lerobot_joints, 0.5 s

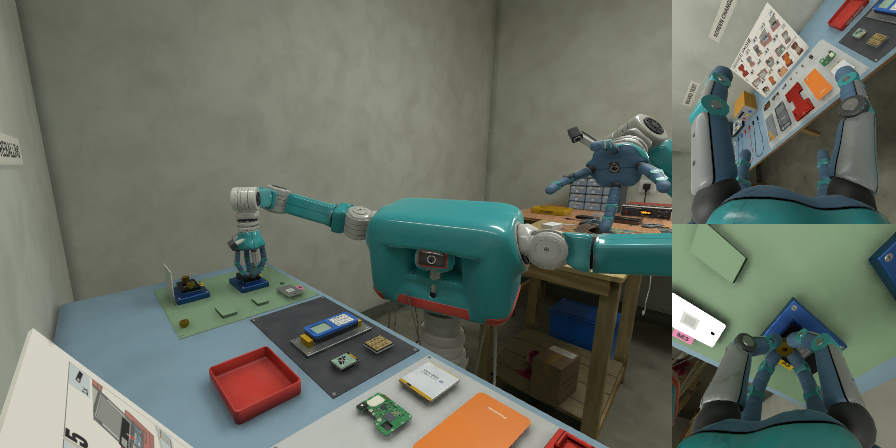R joints 88 95 -63 107 107 -96 148, 436 -418 48, -1 0 -100, -38 -92 0, 12, tips 0 -12 122, 13 0 122, 0 14 123, -13 0 123. L joints 23 93 64 132 -78 90 -53, 334 353 309, 89 -23 -38, -29 -95 -9, 126, tips 0 73 123, 73 0 123, 0 -73 123, -73 0 123. Torso joints 218. Base. Camera 1026 318 370, -79 -58 -20, -59 81 -2
{"right_j1.pos": 87.8, "right_j2.pos": 94.8, "right_j3.pos": -63.3, "right_j4.pos": 107.5, "right_j5.pos": 106.7, "right_j6.pos": -96.2, "right_j7.pos": 147.7, "right_grip.pos": 10, "right_thumb_x.pos": 0.0, "right_thumb_y.pos": -12.0, "right_thumb_z.pos": 122.4, "right_index_x.pos": 13.3, "right_index_y.pos": 0.0, "right_index_z.pos": 122.3, "right_middle_x.pos": 0.0, "right_middle_y.pos": 13.7, "right_middle_z.pos": 122.7, "right_ring_x.pos": -12.5, "right_ring_y.pos": 0.0, "right_ring_z.pos": 122.8, "left_j1.pos": 22.6, "left_j2.pos": 92.8, "left_j3.pos": 64.1, "left_j4.pos": 132.1, "left_j5.pos": -78.1, "left_j6.pos": 89.8, "left_j7.pos": -53.4, "left_grip.pos": 100, "left_thumb_x.pos": 0.0, "left_thumb_y.pos": 72.7, "left_thumb_z.pos": 123.1, "left_index_x.pos": 72.8, "left_index_y.pos": 0.0, "left_index_z.pos": 123.1, "left_middle_x.pos": 0.0, "left_middle_y.pos": -72.8, "left_middle_z.pos": 123.1, "left_ring_x.pos": -72.8, "left_ring_y.pos": 0.0, "left_ring_z.pos": 123.1, "t1.pos": 217.8, "forward.pos": 0.0, "left.pos": 0.0, "turn_left.pos": 0.0}

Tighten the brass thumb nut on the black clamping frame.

{"right_j1.pos": 88.0, "right_j2.pos": 94.7, "right_j3.pos": -63.3, "right_j4.pos": 107.0, "right_j5.pos": 106.7, "right_j6.pos": -96.4, "right_j7.pos": 147.9, "right_grip.pos": 14, "right_thumb_x.pos": 0.0, "right_thumb_y.pos": -15.4, "right_thumb_z.pos": 122.3, "right_index_x.pos": 16.3, "right_index_y.pos": 0.0, "right_index_z.pos": 122.1, "right_middle_x.pos": 0.0, "right_middle_y.pos": 17.1, "right_middle_z.pos": 122.8, "right_ring_x.pos": -15.6, "right_ring_y.pos": 0.0, "right_ring_z.pos": 123.0, "left_j1.pos": 22.6, "left_j2.pos": 92.8, "left_j3.pos": 64.1, "left_j4.pos": 132.1, "left_j5.pos": -78.1, "left_j6.pos": 89.8, "left_j7.pos": -53.4, "left_grip.pos": 100, "left_thumb_x.pos": 0.0, "left_thumb_y.pos": 72.7, "left_thumb_z.pos": 123.1, "left_index_x.pos": 72.8, "left_index_y.pos": 0.0, "left_index_z.pos": 123.1, "left_middle_x.pos": 0.0, "left_middle_y.pos": -72.8, "left_middle_z.pos": 123.1, "left_ring_x.pos": -72.8, "left_ring_y.pos": 0.0, "left_ring_z.pos": 123.1, "t1.pos": 217.8, "forward.pos": 0.0, "left.pos": 0.0, "turn_left.pos": 0.0}
